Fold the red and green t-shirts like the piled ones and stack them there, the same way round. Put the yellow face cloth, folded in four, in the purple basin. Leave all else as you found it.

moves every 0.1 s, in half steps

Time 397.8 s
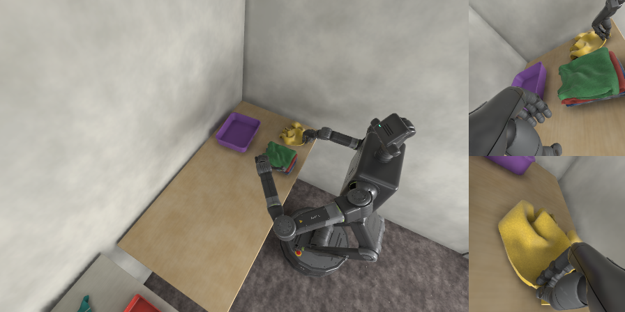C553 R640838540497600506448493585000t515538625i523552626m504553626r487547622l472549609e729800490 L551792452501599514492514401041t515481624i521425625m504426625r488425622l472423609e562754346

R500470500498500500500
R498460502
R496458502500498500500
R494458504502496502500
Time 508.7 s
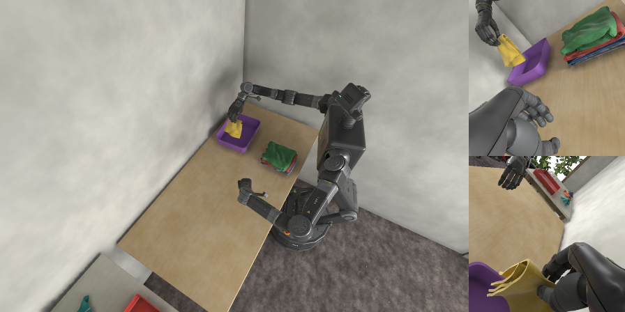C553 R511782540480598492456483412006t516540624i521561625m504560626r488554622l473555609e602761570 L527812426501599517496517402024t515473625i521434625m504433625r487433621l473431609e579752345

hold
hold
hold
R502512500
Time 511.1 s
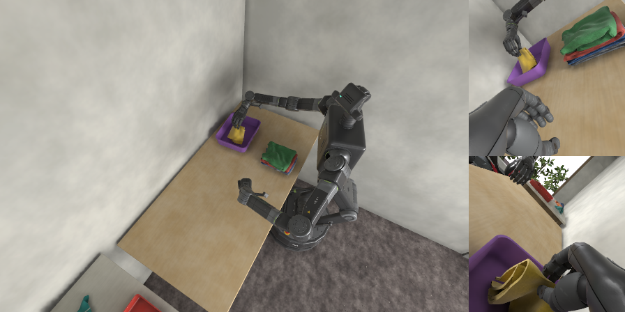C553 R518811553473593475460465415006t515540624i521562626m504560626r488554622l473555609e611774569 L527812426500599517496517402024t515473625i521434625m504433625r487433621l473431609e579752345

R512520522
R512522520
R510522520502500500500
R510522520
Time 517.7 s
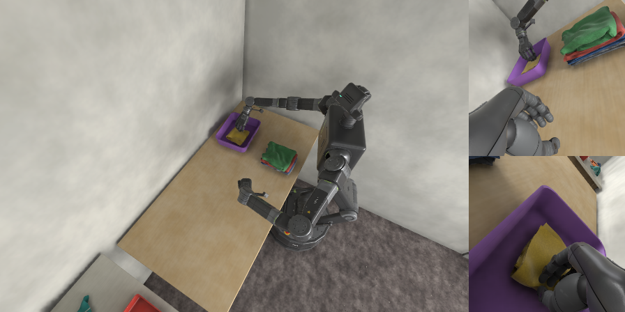C553 R526835568491599505454500411005t516538622i521557624m504560624r487557621l472558609e611774569 L527812426500599517496517402024t515473625i521434625m504433625r487433621l473431609e579752345

Rt500499500
Rt499498501i500501501
Rt499497501m500500501
R502500500i500502501m500501501
Rm500500501r500499500l500499500
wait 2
R504478502t500498500m500501500r500501501l500501500
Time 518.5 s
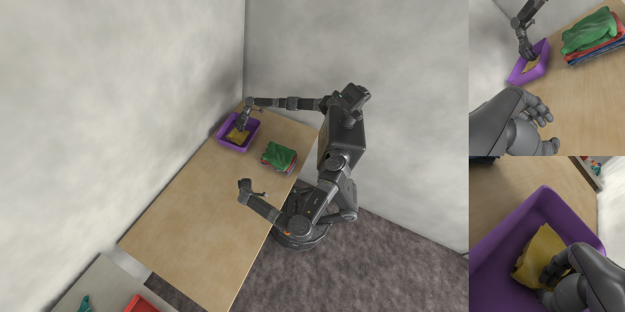C553 R526835568491599505454500411008t515535624i521557625m504559625r487554621l472556609e611774569 L527812426500599517496517402024t515473625i521434625m504433625r487433621l473431609e579752345

R504460502t500495501i500506501m500505500r500507501l500507500
R504450500500502502500t500491501i500510501m500509500r500508500l500509500
R504448498498502502500t500491501i500510500m500509500r500512499l500512500
R504448496496504504500i500507500
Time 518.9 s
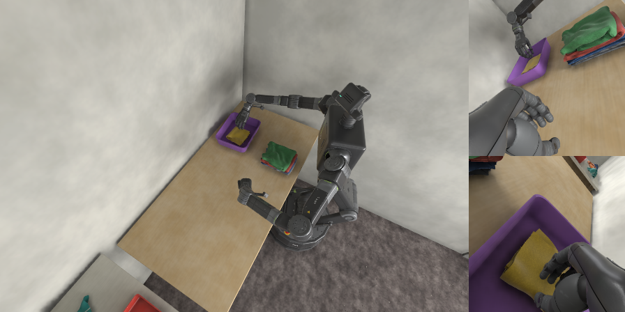C553 R526826568490599505453500412024t515528624i521566626m504567625r487562621l472565609e614772573 L527812426500599517496517402024t515473625i521434625m504433625r487433621l473431609e579752345

R504450494496504504500r500507500l500507500
R504452490496504504500
R504450490496504504500
R504450488496504504500
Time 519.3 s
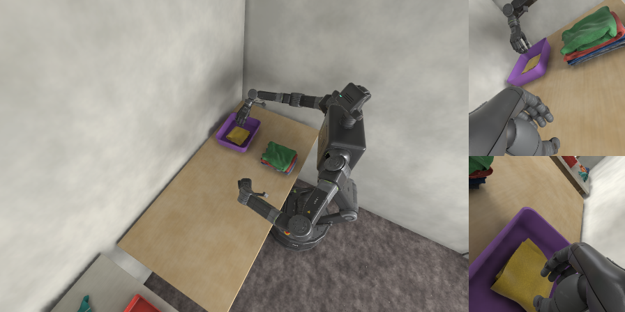C553 R527815566487599503450496413029t515525625i521569626m504569625r487569621l472571609e618771576 L527812426501599517496517402024t515473625i521434625m504433625r487433621l473431609e579752345

R504450486496504504500
R506452484496508506500
R508454482494512506500
R510456478492514506500
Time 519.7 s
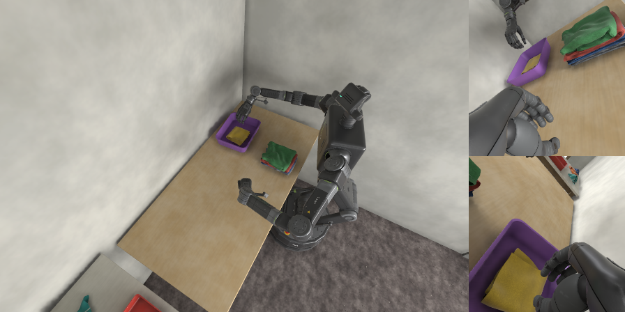C553 R527805563483599500446491417030t515525625i521569626m504569625r487569621l472572609e621770579 L527812426501599517496517402024t515473625i521434625m504433625r487433621l473431609e579752345

R514460474492514506500
R516462472494516504500e530496518
R518464470494516504500
R518464468492514506500
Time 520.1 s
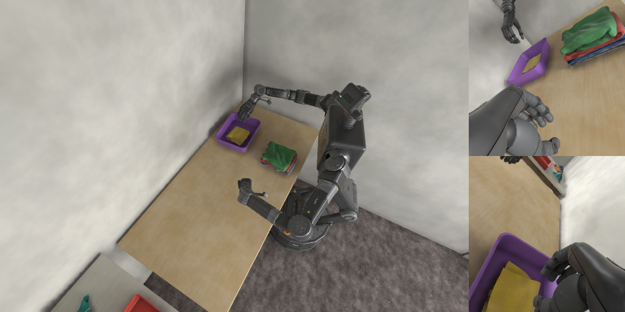C553 R530797556480598498437485424030t515525625i521569626m504569625r487569621l472572609e628770582 L527813427501599517496517402024t515473625i521434625m504433625r487433621l473431609e579752345

R520468468492512504500
R520470466494512504500
R520472468494512504500
R514482478496508502500
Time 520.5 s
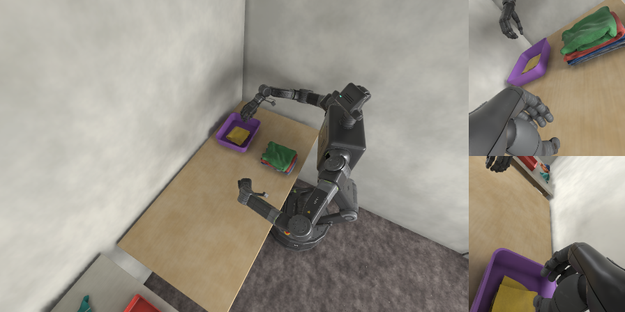C553 R534791549476597495431479431030t515525625i521569626m504569625r487569621l472572609e633770584 L527812426501599517496517402024t515473625i521434625m504433625r487433621l473431609e579752345

hold
hold
hold
hold
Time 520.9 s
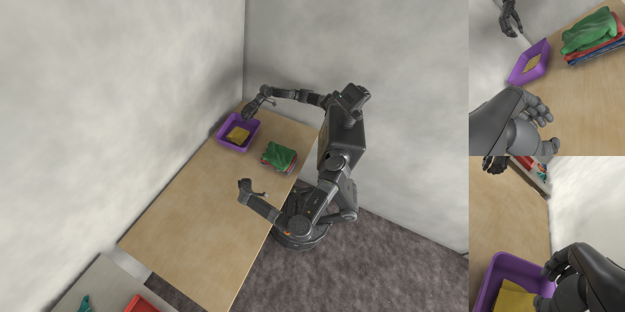C553 R534790548476597495430479432030t515525625i521569626m504569625r487569621l472572609e633770584 L527812426500599517496517402024t515473625i521434625m504433625r487433621l473431609e579752345

hold
B498505500
B495514500
B492524500
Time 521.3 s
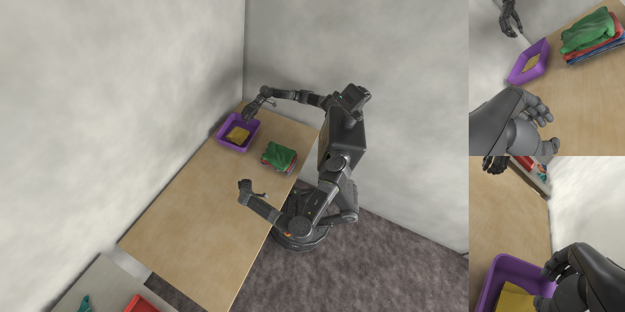C553 R534791545476597494430479432030t515525625i521569626m504569625r487569621l472572609e633770581 L528812424500599517495517401024t515473625i521434625m504433625r487433621l473431609e579752342

B489533500
R502494490 B485541500
B483548500
B481554500
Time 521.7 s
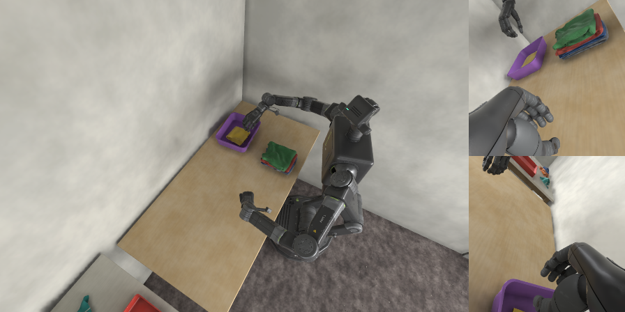C553 R536790524476597495430479432030t515525625i521569626m504569625r487569621l472572609e635770563 L529812402500599517496517402024t515473625i521434625m504433625r487433621l473431609e581752324

B479558500
B479560500
B478562500
B478562500
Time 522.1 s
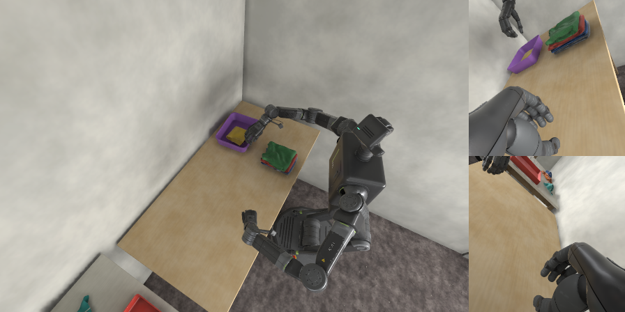C553 R538790496476597495430479432030t515525625i521569626m504569625r487569621l472572609e637770535 L532812374501599517496517402024t515473625i521434625m504433625r487433621l473431609e583752296

B479560500
B481556500
B482551500
B484545501
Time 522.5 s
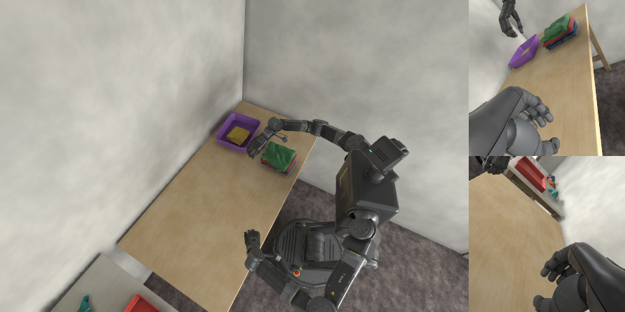C553 R540790470476597495430479432030t515525625i521569626m504569625r487569621l472572609e639770509 L534813348501598517496517402024t515473625i521434625m504433625r487433621l473431609e585752270

B487538500
B490528500
B493518500
B497508500
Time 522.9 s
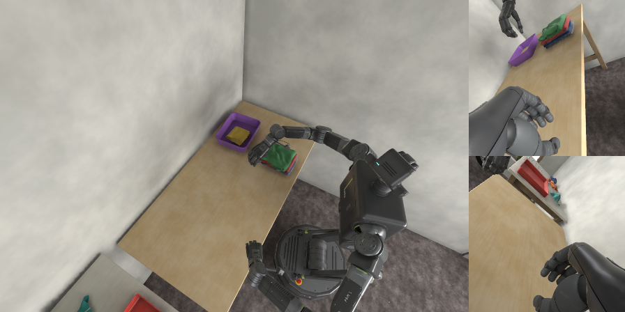C553 R542790458476597495430479432030t515525625i521569626m504569625r487569621l472572609e641770496 L535812337500598517496517402024t515473625i521434625m504433625r487433621l473431609e586752256

hold
hold
hold
hold
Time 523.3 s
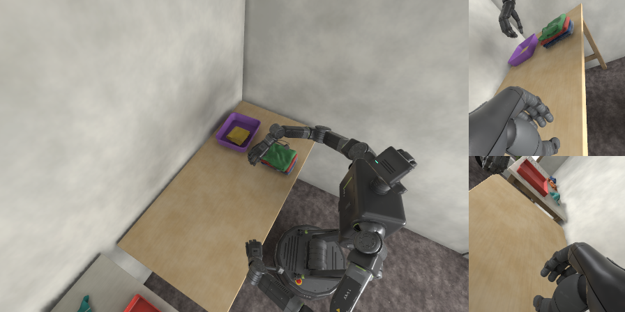C553 R541790460476597495430479432030t515525625i521569626m504569625r487569621l472572609e641770495 L535812338500599517496517402024t515473625i521434625m504433625r487433621l473431609e586752256

hold
hold
hold
hold
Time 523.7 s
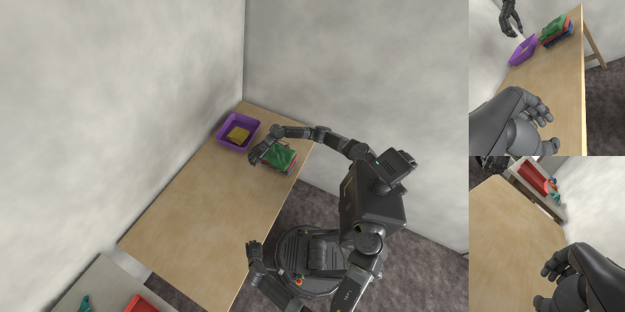C553 R541790459476597495430479432030t515525625i521569626m504569625r487569621l472572609e640770495 L535812337500599517496517402024t515473625i521434625m504433625r487433621l473431609e586752256

R508494494498504500500t500497500i500503500m500503500r500503500l500503500 L502490500t500504500i500496500m500497500r500496500l500496500
R514490486498506502500t500492500i500508500m500508500r500509500l500508500 L504480500t500509500i500491500m500491500r500491500l500491500
R518488482498508502500t500486500i500513500m500513500r500512500l501510500 L504476498t500514500i500486500m500486500r500486500l500487500
R518486482498508502500t500483500i500517500m500516500r500514501l501514500 L504476498t500517500i500483500m500485500r500483500l500483500
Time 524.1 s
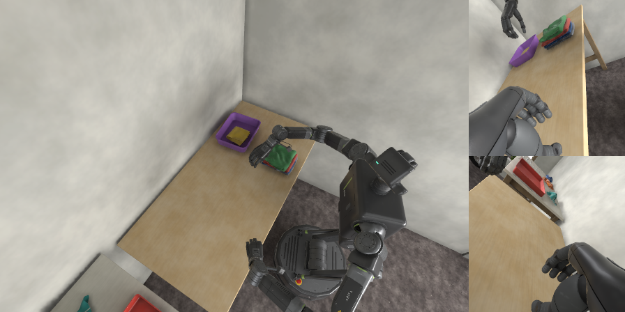C553 R544788456475597495427477436049t515515625i521579626m504579625r487579622l472580610e643770496 L535809337500599517496517402045t515483625i521423625m504423625r487423621l473420609e586751255

R516486484498508502500t500482500i500518500m500518500r500516500l501514498 L504478500t500518500i500482500m500483500r500482500l500486499
R516488484496510502500t500481500i500517500m500518500r500517500l500514496 L504478500t500519500i500483500m500482500r500484500l500487497
R516490484496510502500t500482499i500517499m500518500r500517499l500511495 L504478498t500516500i500484500m500481500r500485500l500488496
R516488484498508502500t500487498i500512498m500513500r500515500 L504476498t500515498i500489499m500484500r500487500l500489495
